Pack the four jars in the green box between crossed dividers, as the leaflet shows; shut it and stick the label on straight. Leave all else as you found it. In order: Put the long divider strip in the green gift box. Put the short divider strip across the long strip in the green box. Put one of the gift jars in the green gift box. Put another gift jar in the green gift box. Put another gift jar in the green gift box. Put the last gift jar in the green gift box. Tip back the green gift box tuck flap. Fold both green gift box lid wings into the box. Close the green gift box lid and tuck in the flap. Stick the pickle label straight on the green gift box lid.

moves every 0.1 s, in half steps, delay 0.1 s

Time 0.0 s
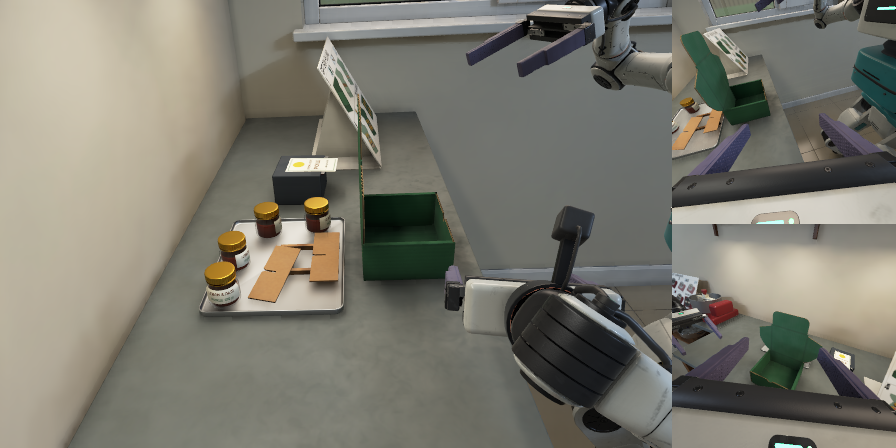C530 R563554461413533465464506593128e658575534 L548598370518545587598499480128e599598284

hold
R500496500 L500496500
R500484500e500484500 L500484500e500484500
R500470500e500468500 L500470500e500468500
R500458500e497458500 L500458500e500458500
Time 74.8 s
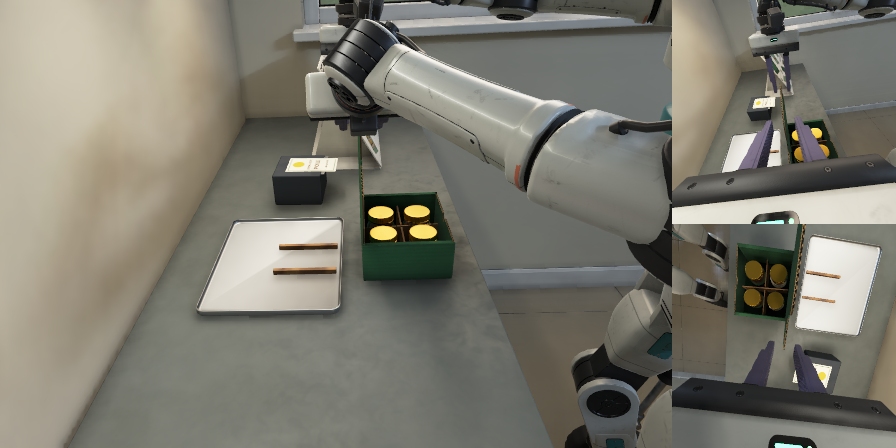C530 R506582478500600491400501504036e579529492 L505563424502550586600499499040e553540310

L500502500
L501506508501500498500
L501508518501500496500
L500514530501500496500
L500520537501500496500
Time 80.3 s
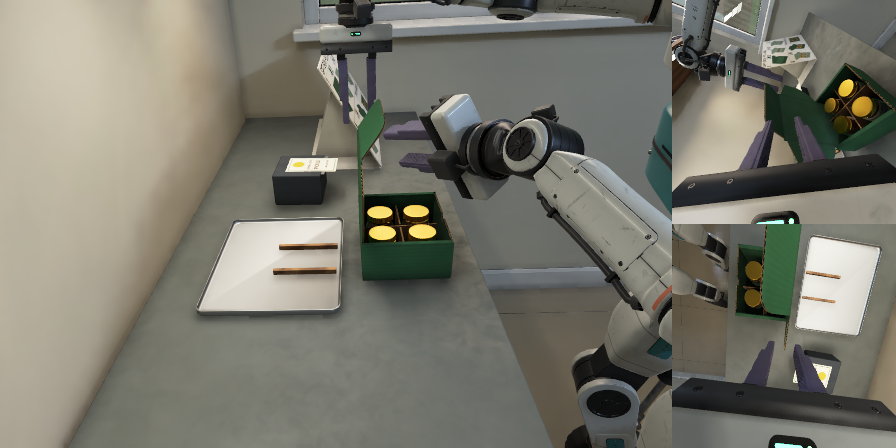C530 R506582478500600491400501504036e579529492 L518573422454532583552586495040e572566296

L477516483468480462500
L476518482467478461500
L477516481467478461500
L480514480467478461500
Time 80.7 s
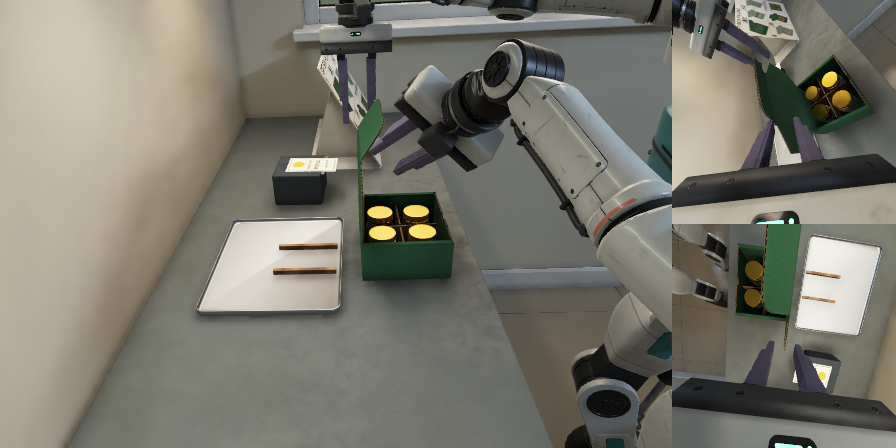C530 R506582478500600492400501504036e579529492 L514577418457563565575564487036e560559306

L481514481467478461500
L481514481464478461500
L483512480466478462500
L485510479468480462500
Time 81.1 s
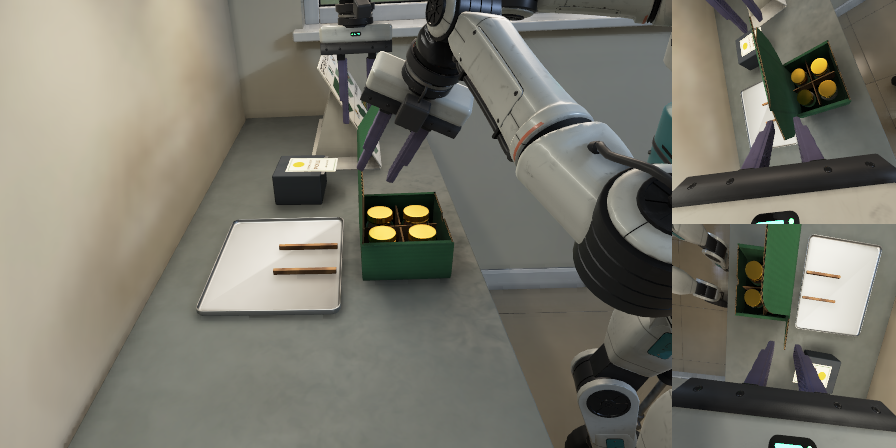C530 R506582478500600492400501504036e579529492 L509580414471588539593536488036e549550322

L484510481469480465500
L486508485472482470500
L491504488481488479500
L496502492489492487500e494476528
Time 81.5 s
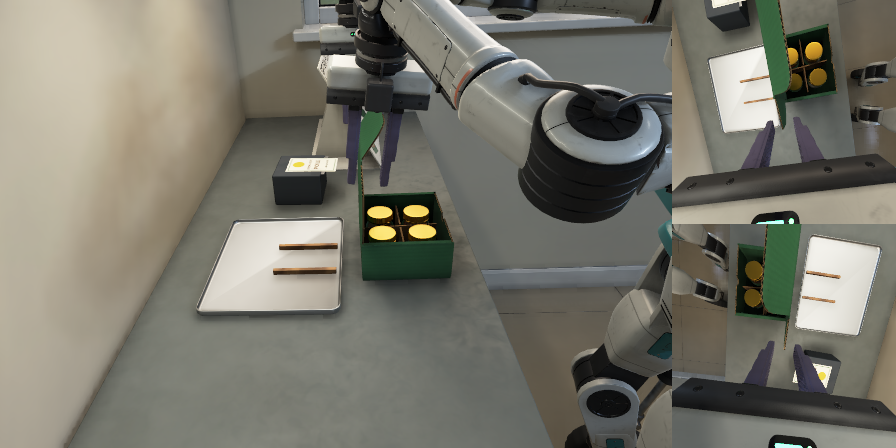C530 R506582478500600492400501504036e579529492 L506582410493599514600508497036e544542339

L496502495494496495500
hold
hold
hold
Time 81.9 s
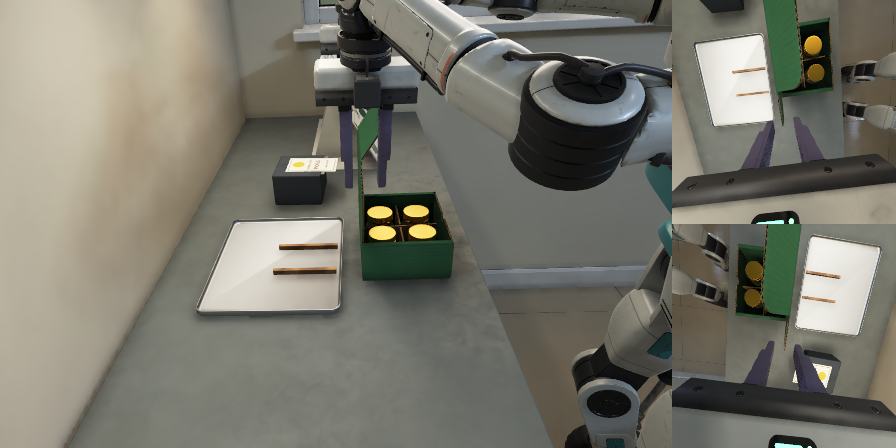C530 R506582478500600491400501504036e579529492 L505582409498600508600502500036e544538343

R499506502499498502500 L499506502
R499516502 L496516502
R499528502500498503500 L495528504
R498536499 L496536505
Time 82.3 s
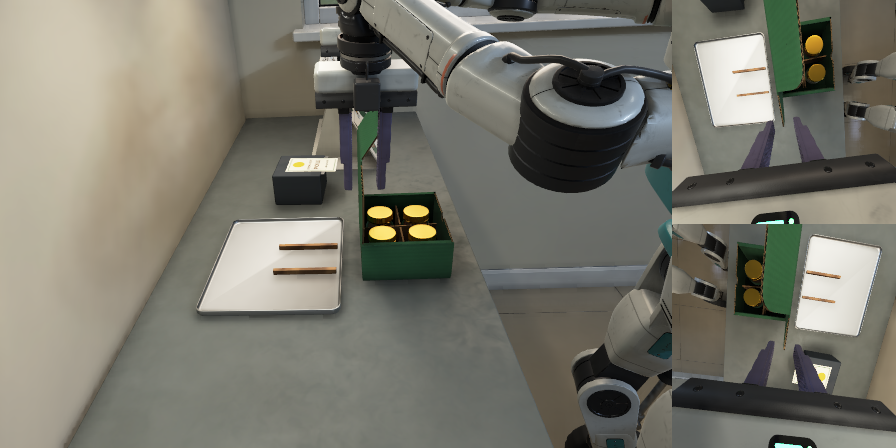C530 R506584479500600491400500503036e580530493 L505584409498600508600502500036e544539343

R500532500 L499532504
R500522500 L499522502
R500512500
L500504500
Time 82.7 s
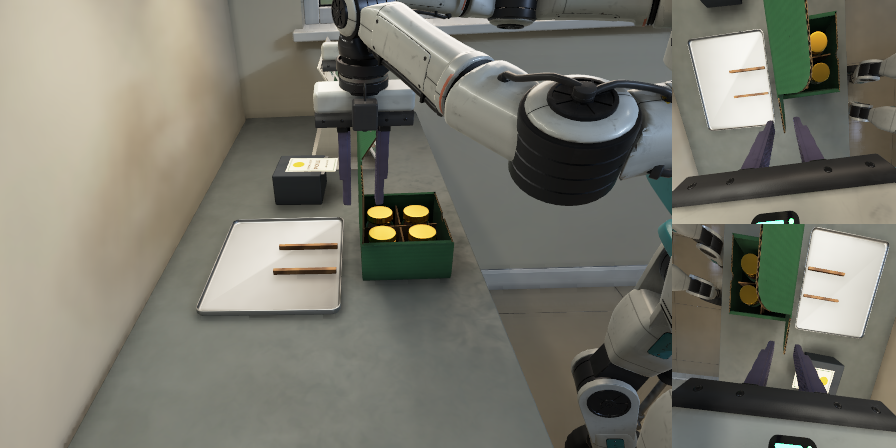C530 R506590479499600491400499503036e580534495 L505590410498600509600502500036e544542343

hold
R501498498499500502464 L500500500501500498464
hold
R500500500500500500500
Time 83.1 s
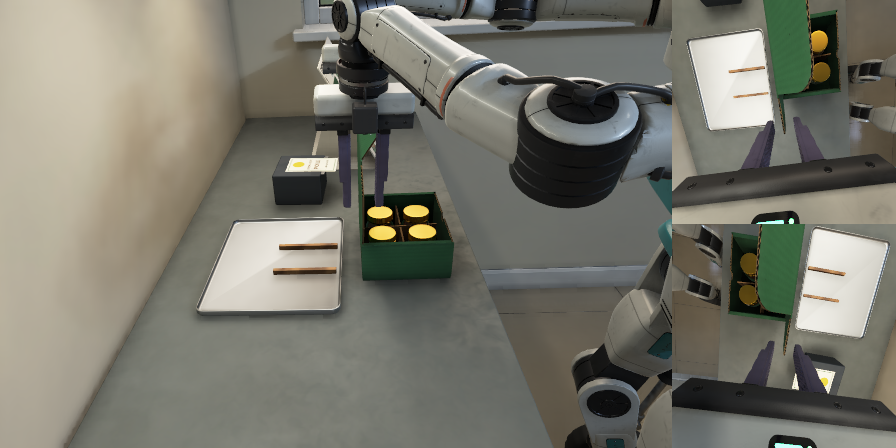C530 R506591478498600491400499503036e581534495 L505591410498600509600502500036e544542343

hold
hold
hold
hold
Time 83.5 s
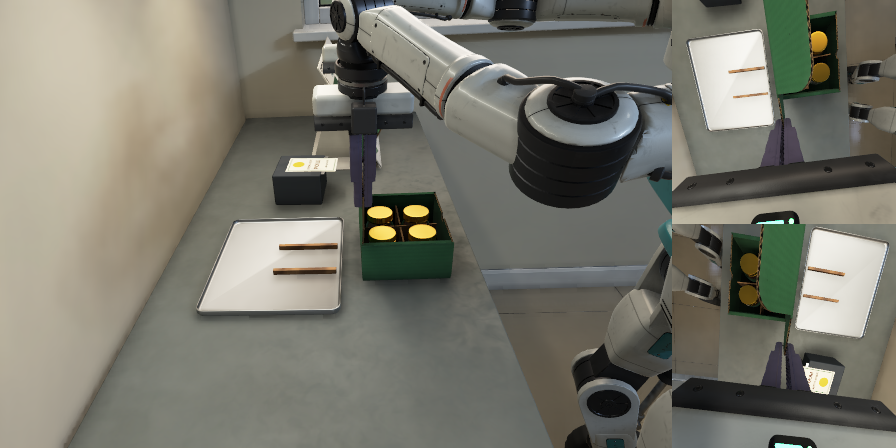C530 R506591478498600491400499503002e581534495 L505591410499600509600501500002e544542343

hold
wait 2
R504500498500508500500 L503500500499490502500
R507500498500518500500 L507500500499480502500
R514500495500530500500 L513500502500468500500
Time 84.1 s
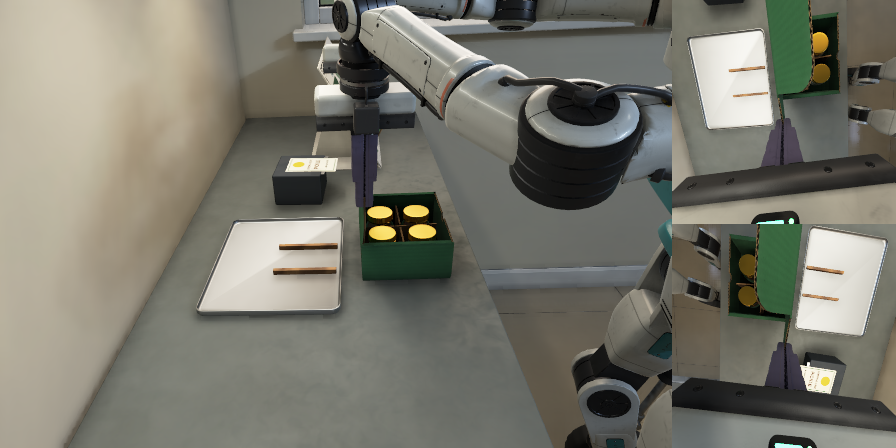C530 R506591478498600491400499507002e581534496 L505591410498600509600501504002e544543342

R519500494500542500500 L518500506500456500500
R522500491500550500500 L521500508500450500500
R523500489498552499500 L523500509500448500500
R522500487498552499500 L522500514500448500500e498494506
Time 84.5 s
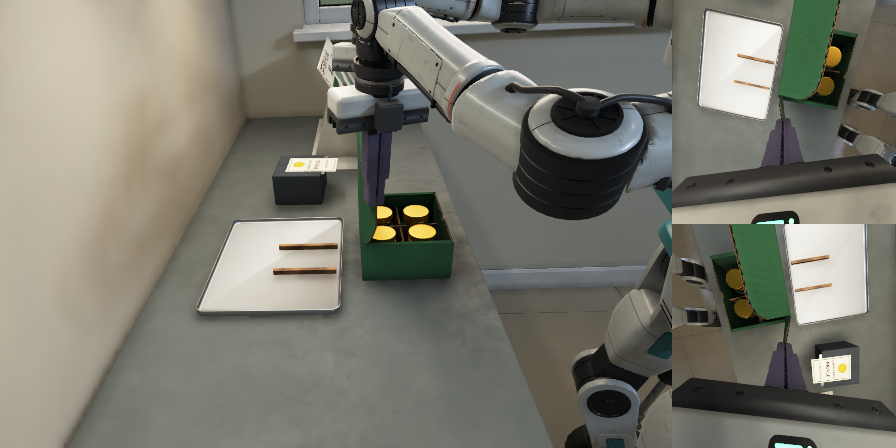C530 R510591477495600492408499538002e584537502 L509591411495600508593502536002e545544341

R521500485498552499500 L521500515500446500500e497488508
R519500481498554499500 L520500517500446500500
R517500480498554499500 L519500519500448500500
R515500479498552499500 L517500520501450498500e497488518
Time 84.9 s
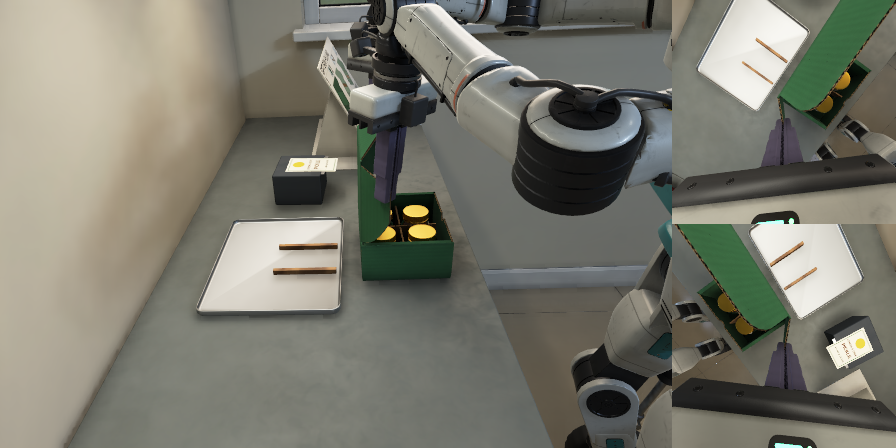C530 R515591474492600494430499571002e587539507 L513591414492599506572502570002e544543341

R513500479498552499500 L516500522501448498500e496478519
R511500478500554500500 L515500523500448500500
R509500477500554500500 L512500524500450500500
R507500478498554499500 L511500525500450500500
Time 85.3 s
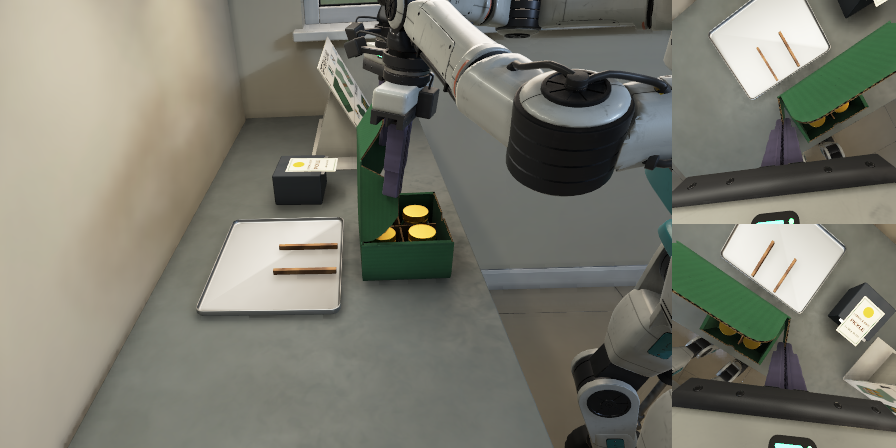C530 R518591470491600497463499593002e588540508 L517591418490599503539501592002e544541345

R505500476499552502500 L508500526500450500500e499480529
R509504482497544508500 L511504523501458506500e499482514
R513508485497534515500 L517508517502468514500
R520516493498520526500 L525514511502482524500
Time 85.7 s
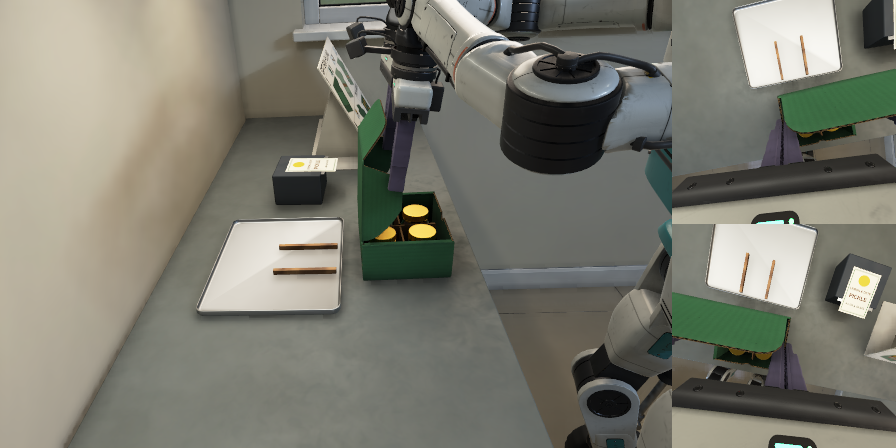C530 R520591465486599500497500600002e588541507 L519591423486599500506501600002e544539350

R526522499498508533500 L528520506501492533500
R529526501500502537500 L530526502500498537500
R528528503500502537500 L529530501500500537500
R526530502500500537500 L527532500500500537500
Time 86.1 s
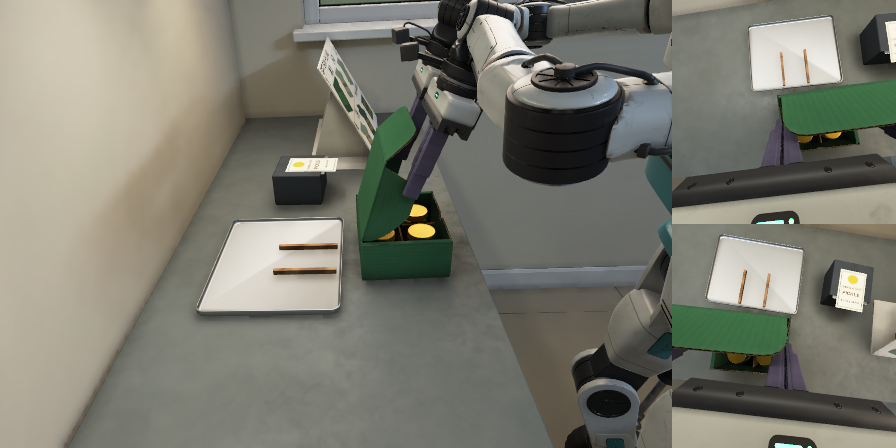C530 R526596464461592501503501600002e598548518 L525596424461592500499500600002e544541349

R523532502502500538500 L527534500500500537500e501506518
R522532501501500536500 L524534501500500537500e501498528
R520530500501500533500 L520532500501500533500e503494537
R514522501501500523500 L516526499501500523500e504494535
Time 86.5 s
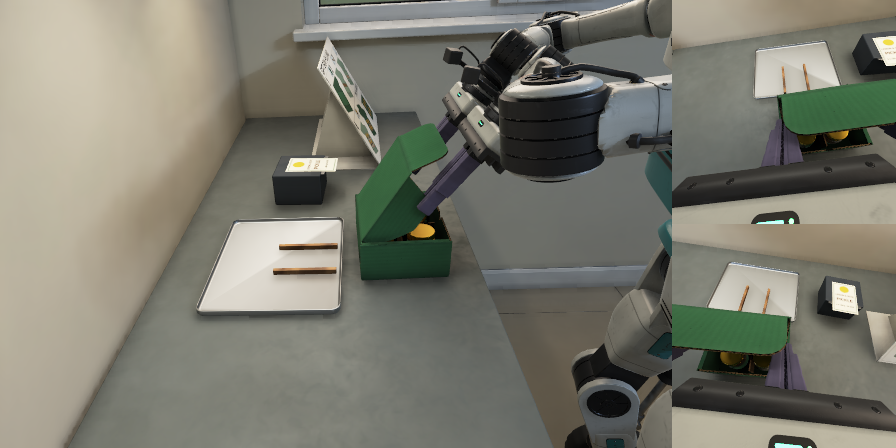C530 R531603464435576501503501600002e613556526 L530603424436577500500499600002e545543353

R510514500501500513500 L510518500499500514514e501490523
R503506500 L506510499501500506500
R501502498501500498500
hold
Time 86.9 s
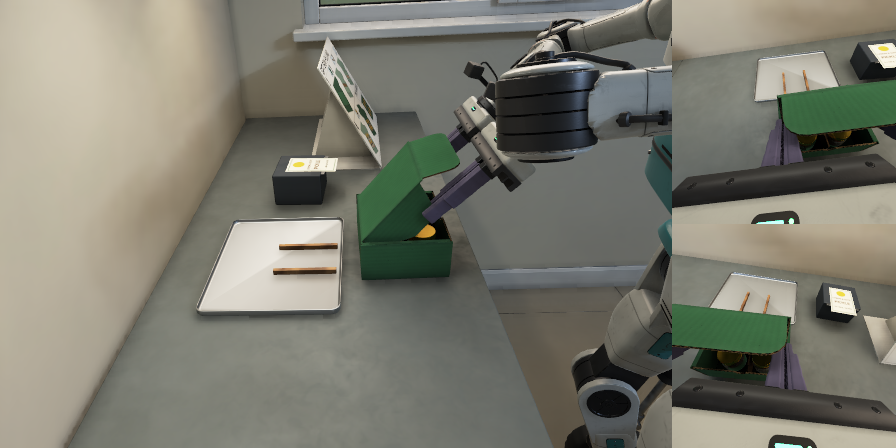C530 R532606464427569501503501600002e620560528 L531605424428569501500499600006e545541359

hold
hold
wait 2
L503496500
L508490499e500480510
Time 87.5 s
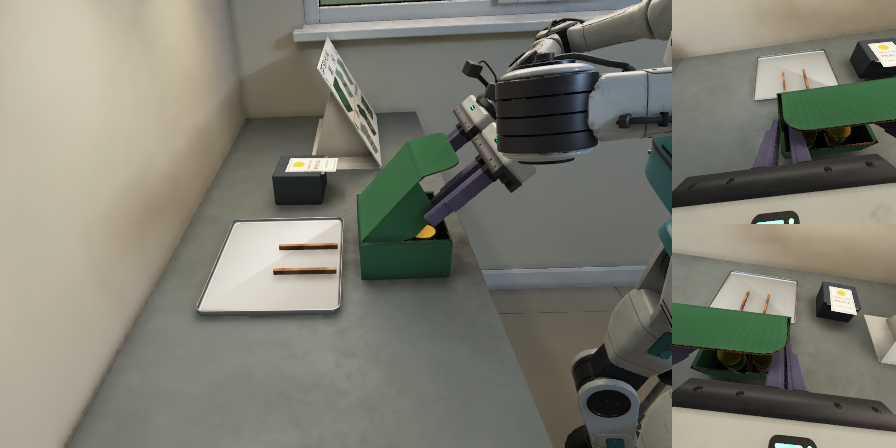C530 R532606464428570501503501600002e619560528 L532606424428570501500499600016e545541359

L516484499e501466518
L523478499499502502500e502460521
L528474496e501454518
L528472489e504448515
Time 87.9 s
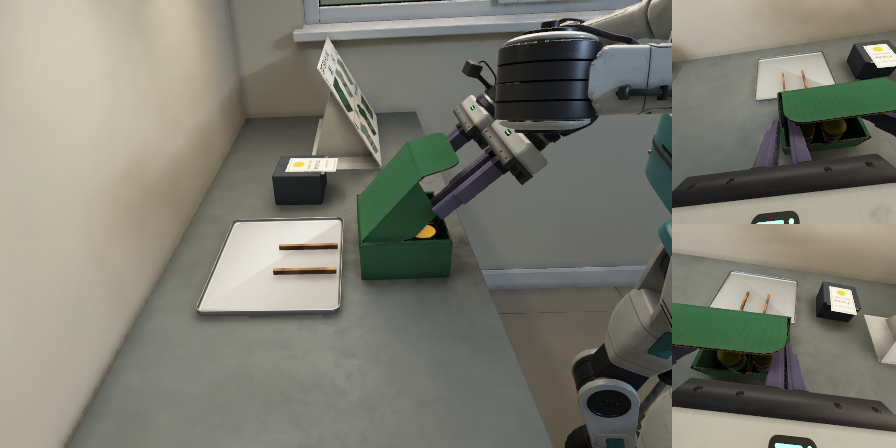C530 R532606464428570501503501600002e619560528 L536602423428569501501499600016e545535361

L524474478498502499500e503446502
L520480470495506496500e501446486
L515478476492516494500e504440478
L515476489485528489500e506444472
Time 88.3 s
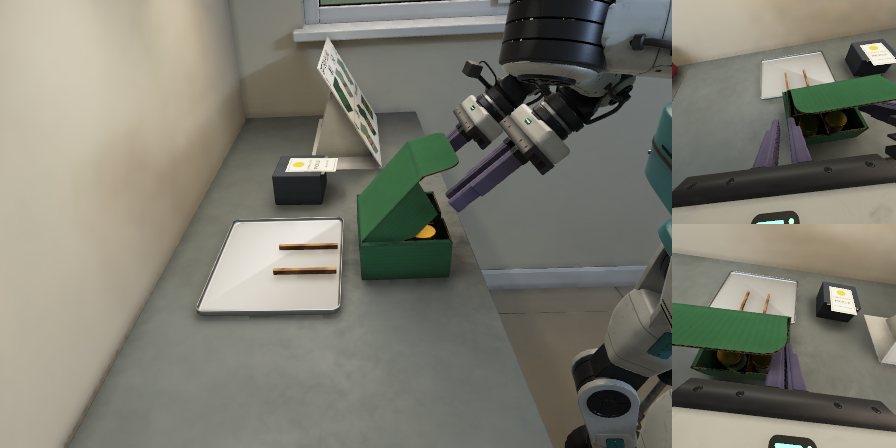C530 R532606464428570501503501600002e619560528 L541596418429570503505501600016e546524362

L516470512478540486500
L518464533473550483539
L515460541473556480500
L509456539471558479500
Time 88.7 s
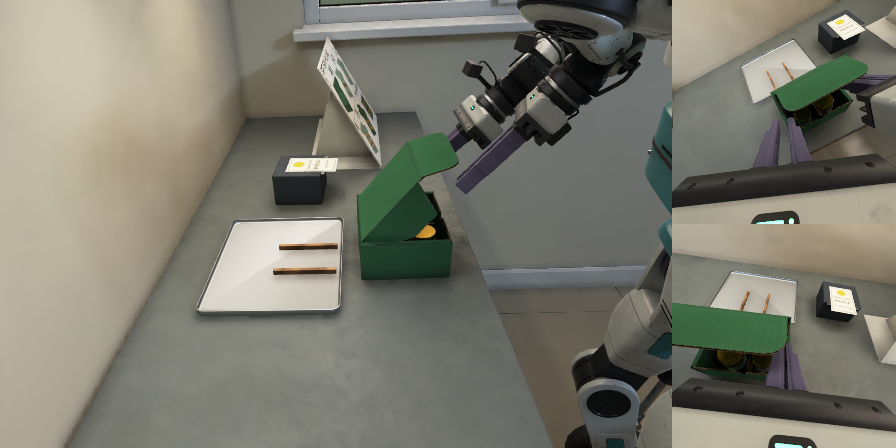C530 R532606464428570501503501600002e619560528 L545589422439578511537516591016e547512356

L501454533469558478500
L493456530469556478500
L484460528469556478500
L475468527471558479500
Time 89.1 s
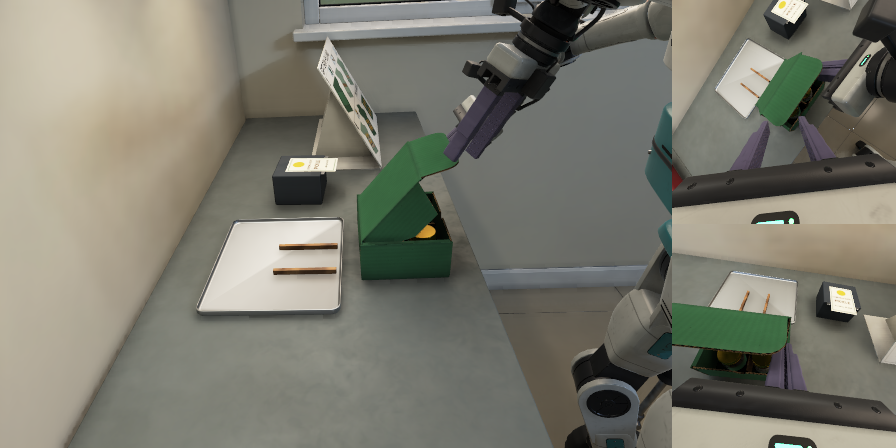C530 R532606464428570501503501600002e619560528 L544580429459590514574524563055e548506350

L465480527471558479500
L458492526471556481500
L455500527475552484500
L459504522479546487500
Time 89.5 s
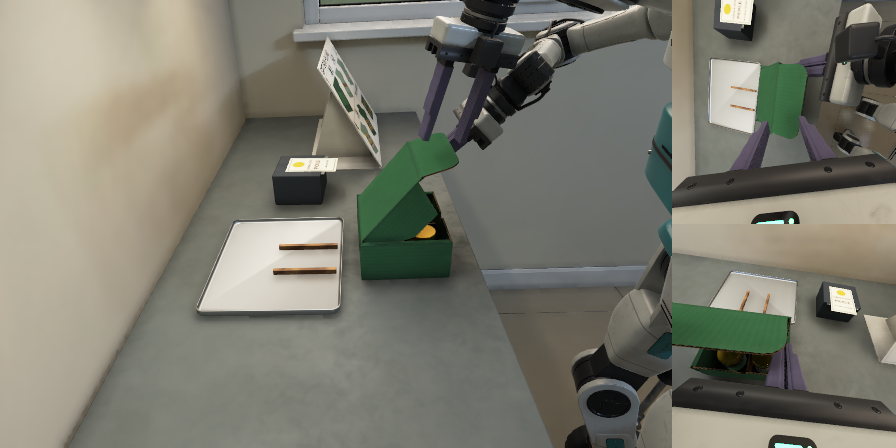C530 R532606464428570501503501600002e619560528 L537576435478597506596521521055e548507355

L469504515486532492500
L480502510491520496500
L489500505
L496500499500504500500
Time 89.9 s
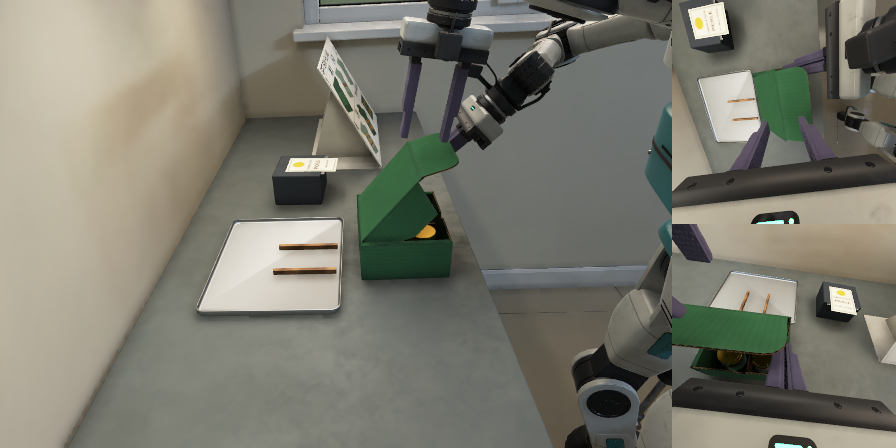C530 R532606464428570501503501600002e619560528 L531576439485599500599515498055e549510363

L498500499
hold
R500500500500500500514
L502506501
L502512501499498502500
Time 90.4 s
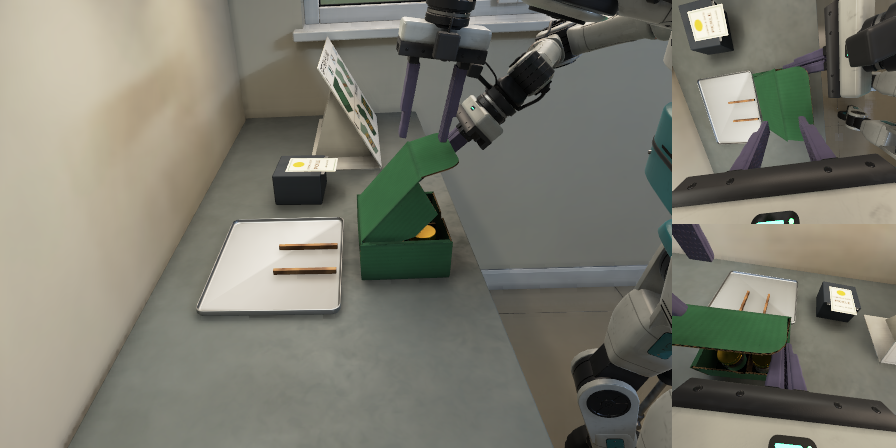C530 R532606464428570501503502600002e619560528 L531577439485599501599515497055e549511363

L504522501
L506528502500498500500
R503498500 L504522501
R507492500 L504514501
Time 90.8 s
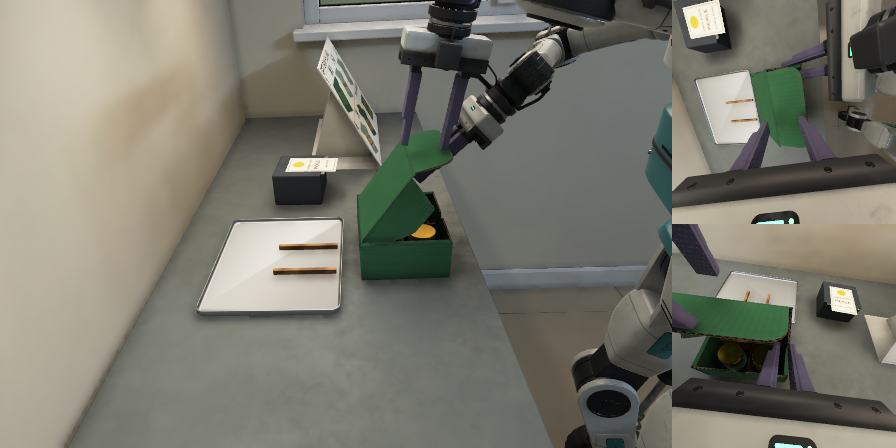C530 R532606464428570501503501600016e619560528 L532581439484599500599516499055e548512364

R516484502 L502508501
R523478502
R526474505502500501500
R526474512
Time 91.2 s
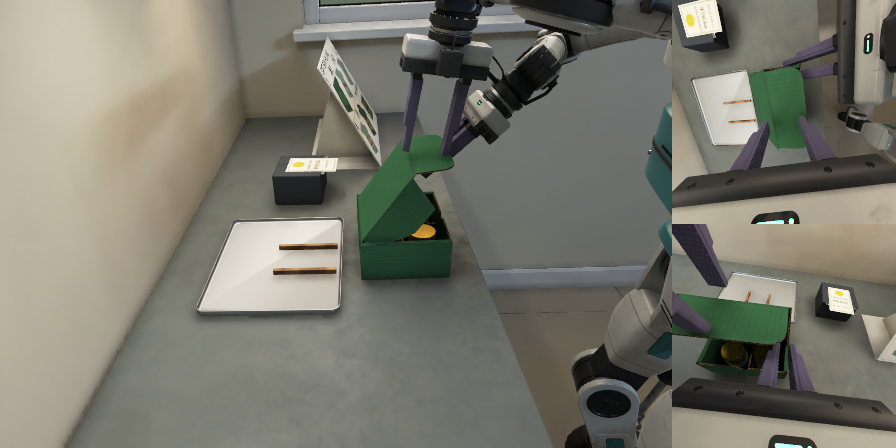C530 R536603464428570501503501600016e621559529 L532583439484599500599516499055e548513364

R519478524500498500500
R512486534501494498500
R500498534502482497500
R486506529504468495500
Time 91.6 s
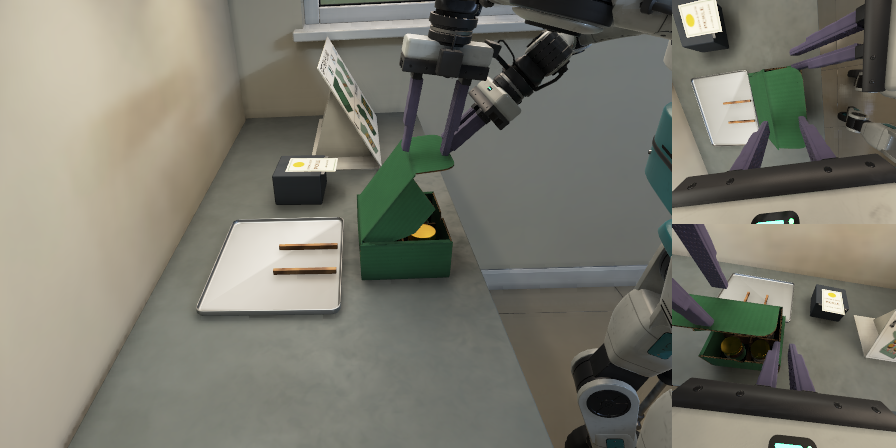C530 R540598469428570501501500600016e627555533 L532583439484599500599516499055e548513364

R475510517505452494500
R470512503508440493500
R471512496508438493500
R472512494508438493500e478478499
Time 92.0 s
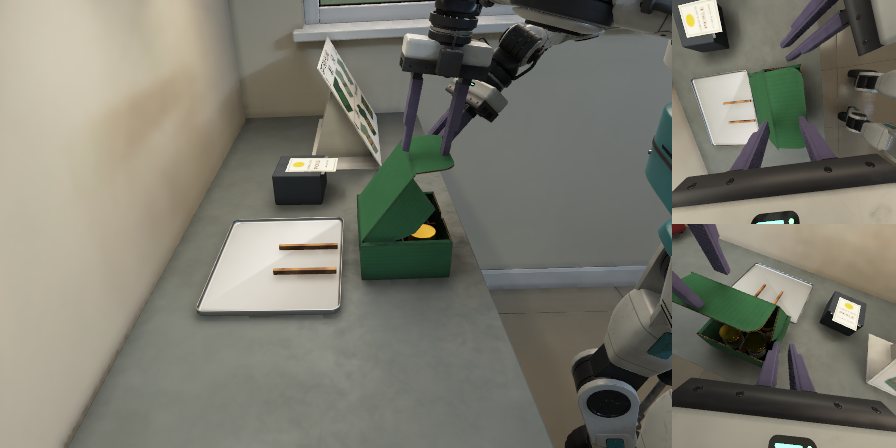C530 R536600472435573480468497595016e635548537 L532583439484599500599516499055e548513364

R472512494508436493500e463484493
R472512494508436493500e449494485
R475514494508434493500
R474514495508432493534
